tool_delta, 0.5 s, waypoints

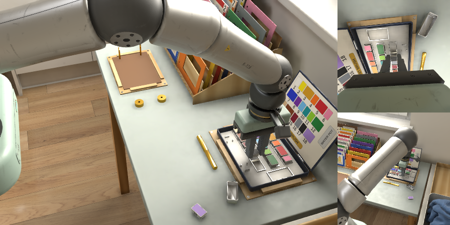R 201 690 630, 0 100 0, -95 0 -31, 18. Base. Camera 726, 0 67 74, 100 0 0

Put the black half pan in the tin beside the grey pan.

R501500511500500500498 B500500500
